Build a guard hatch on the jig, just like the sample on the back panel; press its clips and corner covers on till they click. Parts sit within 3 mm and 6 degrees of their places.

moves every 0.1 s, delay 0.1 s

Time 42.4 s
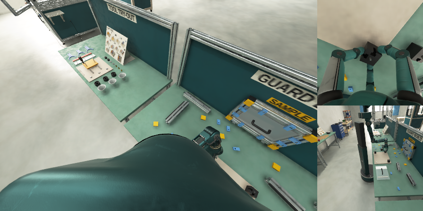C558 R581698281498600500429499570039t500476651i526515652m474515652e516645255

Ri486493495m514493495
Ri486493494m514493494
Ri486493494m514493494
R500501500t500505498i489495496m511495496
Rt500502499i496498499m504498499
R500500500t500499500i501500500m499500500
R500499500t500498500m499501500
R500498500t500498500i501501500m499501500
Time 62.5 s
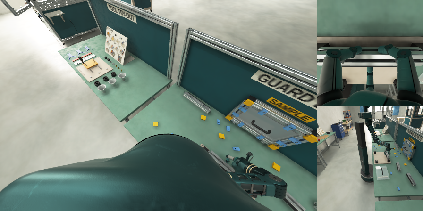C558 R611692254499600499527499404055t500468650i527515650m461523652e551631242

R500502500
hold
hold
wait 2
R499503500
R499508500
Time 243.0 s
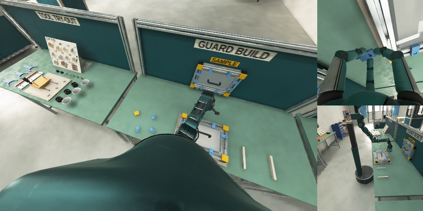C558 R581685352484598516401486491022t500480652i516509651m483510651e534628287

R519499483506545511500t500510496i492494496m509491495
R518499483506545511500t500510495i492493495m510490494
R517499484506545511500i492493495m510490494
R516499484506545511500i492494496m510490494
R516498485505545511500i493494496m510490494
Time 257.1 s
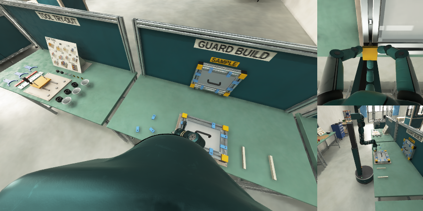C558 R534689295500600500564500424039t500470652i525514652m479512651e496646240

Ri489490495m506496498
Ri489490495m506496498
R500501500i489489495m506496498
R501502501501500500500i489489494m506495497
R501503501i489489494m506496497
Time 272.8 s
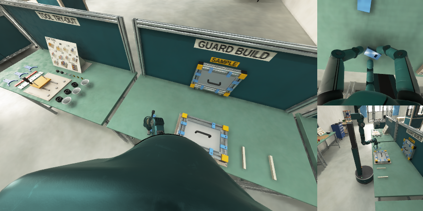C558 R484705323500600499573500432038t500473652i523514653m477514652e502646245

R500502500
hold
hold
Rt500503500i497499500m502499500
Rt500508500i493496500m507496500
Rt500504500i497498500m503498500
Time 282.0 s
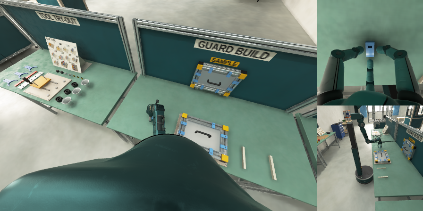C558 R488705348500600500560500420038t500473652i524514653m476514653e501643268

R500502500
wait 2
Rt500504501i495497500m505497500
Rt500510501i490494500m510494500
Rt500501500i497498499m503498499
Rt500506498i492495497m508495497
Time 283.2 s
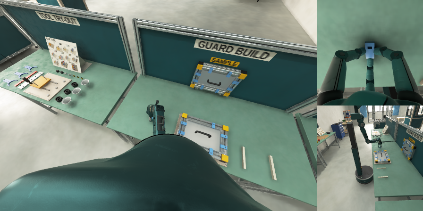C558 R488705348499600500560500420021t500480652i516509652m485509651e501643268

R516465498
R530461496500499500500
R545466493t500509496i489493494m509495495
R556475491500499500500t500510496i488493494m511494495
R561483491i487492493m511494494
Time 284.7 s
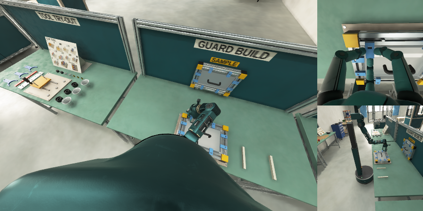C558 R568686336500600500564501423021t500480652i516509652m485509651e534634276

R508508498i488492494
Rt500509496i490493494m508496496
Rt500507497i492494496m506497497
Ri492494496
Ri492494496
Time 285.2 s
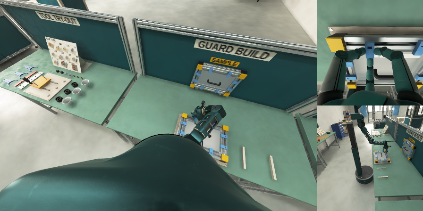C558 R572689336500600500565500424021t500480652i516509652m485509651e536633277

R500501500500501500500i492494496
R500501499500502500500i492493496
R500501499i492493496
R500502500i492493495
R500503500i492493495
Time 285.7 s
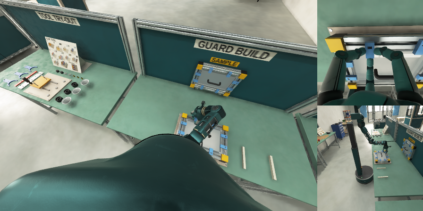C558 R572690335500600500564500423021t500480652i516509652m485509651e535633276

R500504500i492493495
R500504500i492493496
R500504500i492493496
R500503500i492493496
Ri492493496
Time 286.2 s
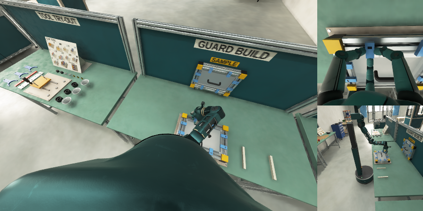C558 R572692335500600500564500423021t500480652i516509652m485509651e535633276

Ri492493496
Ri492493496
Ri492493496m506497498
R500501500t500504499i496496498m503498499
R500502500t500499500i499500500m501500500
Ri501500500m499500500
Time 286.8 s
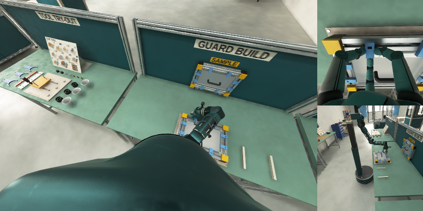C558 R572692335500600500564500423022t500479652i517510652m485509652e535633276

Rt500499500i501501500m499501500
Rt500498500i502501500m498501500
Rt500497500i502501500m498501500
R500497500t500495500i505503500m495503500
R500492500t500497500m495503500
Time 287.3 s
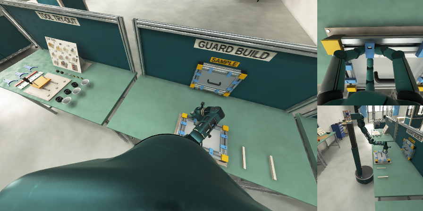C558 R572692335500600500564500423027t500476652i519511652m483510652e535633276

R502490499t500498500m495503500
R506493499500500501500
R511496499
R514500498
R512503498
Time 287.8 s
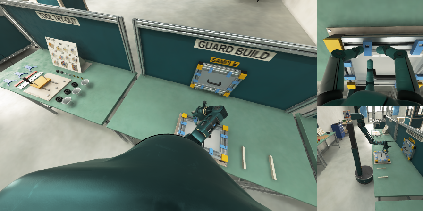C558 R576689335500600501563501423038t500473652i523513652m477513652e539631277

R506505499
R501507500
R500507500
R500507500
hold
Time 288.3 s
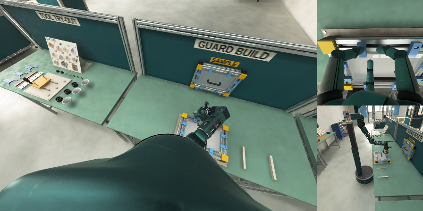C558 R579690335499600501564502423037t500474652i523513652m477514652e541630278

Rt500498501
Rt500497502
R501507499498501499500
hold
Rt500496502
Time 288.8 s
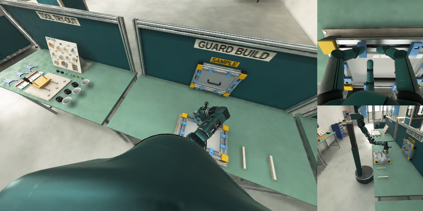C558 R578690335499600501563502423037t500474652i523513652m477514652e541630278

R500504499t500489502i506503500m494503500
R500498499t500481502i511506501m489506501
R500492500t500474501i514508501m486508501
R499486501t500477499i514508500m486508500
R498474500t500493499
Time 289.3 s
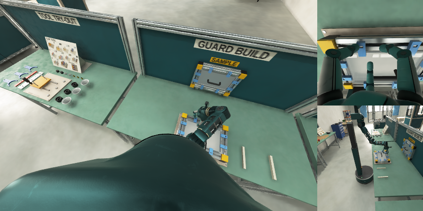C558 R578688334500600500563500422069t500452653i535520653m465520653e539631277

R498458498501500499500t500502500
R496447495503500498500t500506500
R493444491505500496500
R487455484508500493500
R481474477510500491500
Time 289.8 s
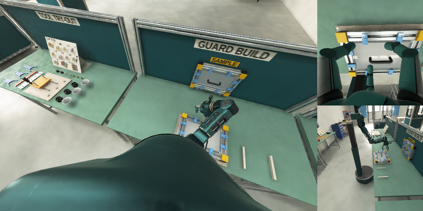C558 R576664332505600507563502422080t500452653i542524653m458524652e536634274

R479490475509500492500
R483498481507500494500
R490502489504500496500
hold
R500502500500500500500
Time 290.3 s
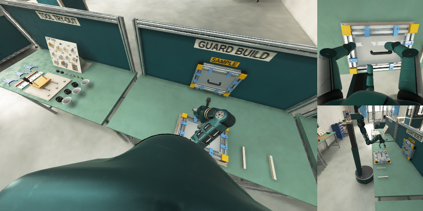C558 R568660323517597520563504423080t500452652i542524653m458524652e527641264

hold
hold
hold
hold
hold
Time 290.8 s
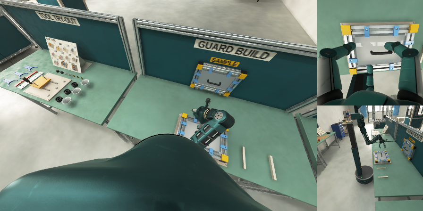C558 R568660323517597520563505423080t500452652i542524653m458524652e526641264

hold
hold
hold
hold
hold
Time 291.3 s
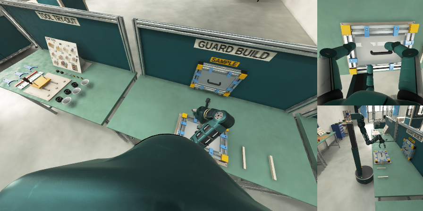C558 R568660323517597520563505423080t500452652i542524653m458524652e526641264

hold
hold
hold
hold
hold
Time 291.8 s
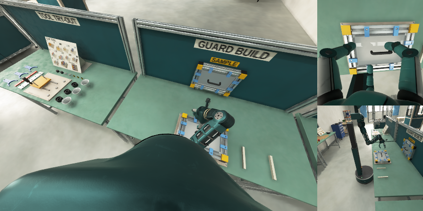C558 R568660323517597520563505423080t500452652i542524653m458524652e526641264

done
